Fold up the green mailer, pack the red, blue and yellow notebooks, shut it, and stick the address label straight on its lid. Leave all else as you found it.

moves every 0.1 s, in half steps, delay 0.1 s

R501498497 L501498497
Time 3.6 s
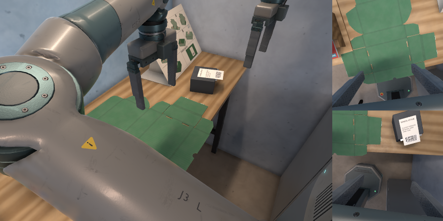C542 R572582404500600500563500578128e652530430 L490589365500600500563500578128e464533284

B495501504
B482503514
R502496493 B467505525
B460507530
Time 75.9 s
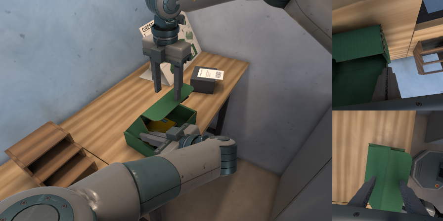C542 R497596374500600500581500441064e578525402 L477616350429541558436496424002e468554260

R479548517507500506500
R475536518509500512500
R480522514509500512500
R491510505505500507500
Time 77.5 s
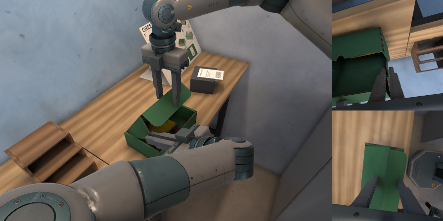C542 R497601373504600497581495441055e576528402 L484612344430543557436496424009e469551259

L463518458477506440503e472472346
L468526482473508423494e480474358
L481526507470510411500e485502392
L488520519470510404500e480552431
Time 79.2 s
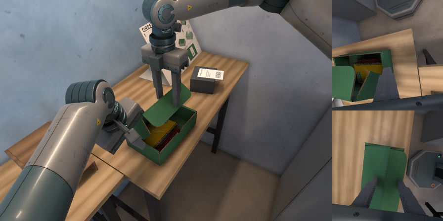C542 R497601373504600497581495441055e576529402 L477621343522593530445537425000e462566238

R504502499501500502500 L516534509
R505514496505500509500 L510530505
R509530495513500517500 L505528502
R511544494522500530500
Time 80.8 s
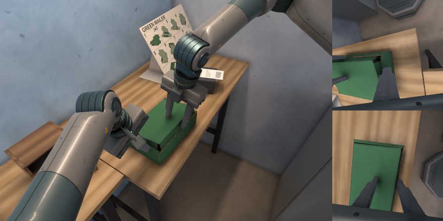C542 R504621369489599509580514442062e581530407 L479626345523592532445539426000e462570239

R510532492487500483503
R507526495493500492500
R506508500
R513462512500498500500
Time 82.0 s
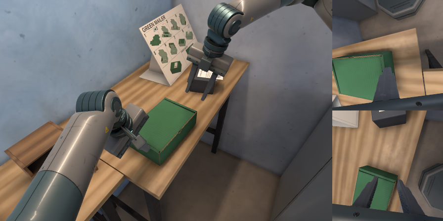C542 R525609396474596510585528455052e620533423 L479626345523592531445539426000e462570239

R595490627514484525500e685574530
R595498627513484523500e678586518
R594506625512486521497e671594506
R594512625512488521500e664598493
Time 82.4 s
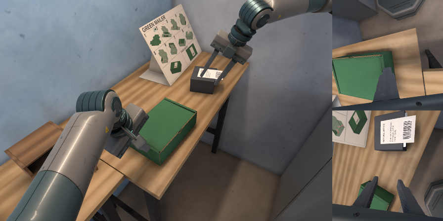C542 R539607415461591514584541465052e644542427 L479626345523592531445539426000e462570239

R594516625512488521500
R594516625512488521500
R590514620512488519500
R567510586
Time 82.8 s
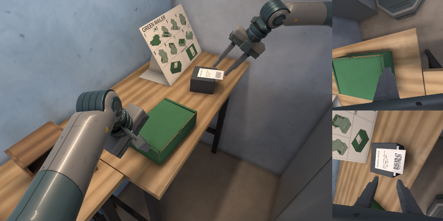C542 R556610438448584516580555475049e675563423 L479626345523592531445539426000e462570239

R537506546505496507500
hold
hold
hold
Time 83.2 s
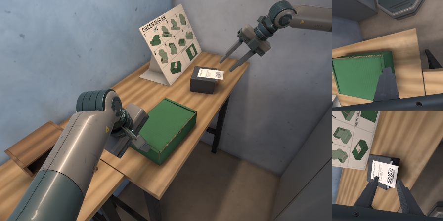C542 R560611444445582516578558477049e681567421 L479626345523592531445539426000e462570239

hold
R490530502500500500493
R479558501500498500500
R472572504
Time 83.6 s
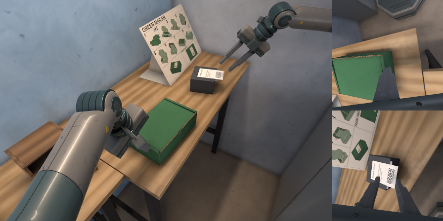C542 R560613444445582516578558477042e681567421 L479626345523592531445539426000e462570239

R470562505
R474536505
R482512503
R487490501
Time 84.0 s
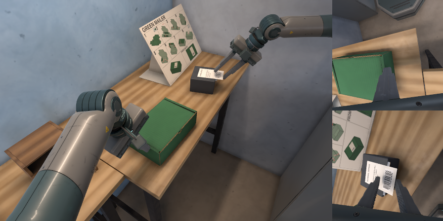C542 R555623445445582516579558478042e677567423 L479626345523592531445539426000e462570239

R493478498500500500494
R497472499
R497474499500500500488
R499480498
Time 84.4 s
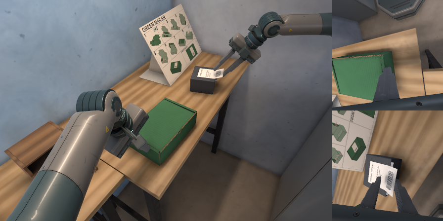C542 R554620445445582516579558478024e676566424 L479626345523592531445539426000e462570239

R499488498500500500476
hold
R499496498
hold
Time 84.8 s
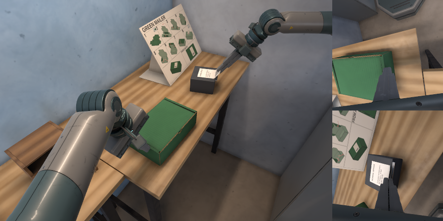C542 R554618445445582515579557477000e676565424 L479626345523592531445539426000e462570239

R497492499
R496468500e494482500
R494438500
R494404500
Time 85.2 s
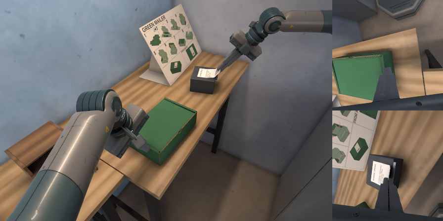C542 R554616445445582515579557478000e676565424 L479626345523592531445539426000e462570239

R490384497
R473382478500502500500
R451396455499506498500
R423432422499512498500e420424513
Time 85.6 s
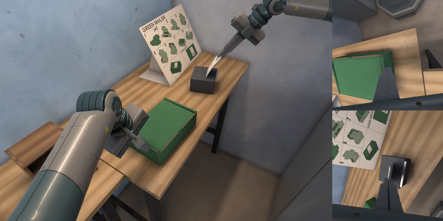C542 R550596443445582516578558477000e671557424 L479626345523592531445539426000e462570239

R403466396499516498500e394416513
R387490378499518498500e373410510
R383500371499520498500e354412504
R382504369499520498500e340414494
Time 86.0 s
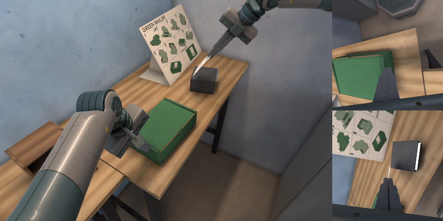C542 R534592425448583521577556469000e652543426 L479626345523592531445539426000e462570239

R381504367499520498500e328416482
R381504367499518498500e322422469
R381504367497518499500e316428454
R382504369497520499500e313436442
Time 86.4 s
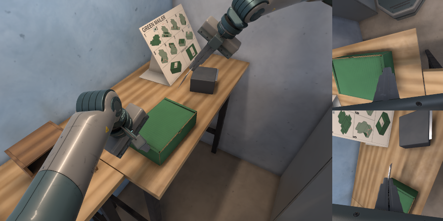C542 R515593404452584526574555461000e624529422 L479626345523592531445539426000e462570239

R385506371497520499500e315446429
R389520377499518498500e322464424
R400536388499516498500e339484426
R432534421
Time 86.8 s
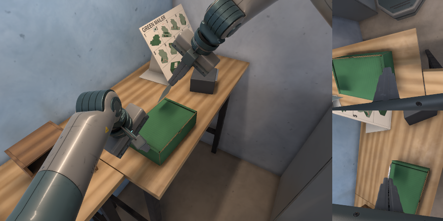C542 R496596384456585531570553452000e595522410 L479626345523592531446539426000e462569239

hold
hold
R499500498
R500500500498500501500
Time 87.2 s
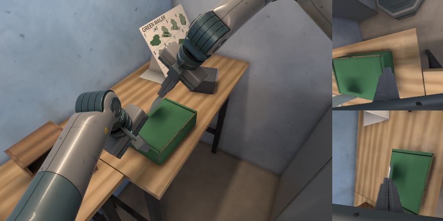C542 R492598379457585532569553450000e588522406 L479626345523592532446539426000e462570239

hold
hold
R496518501
R495536504500502500500
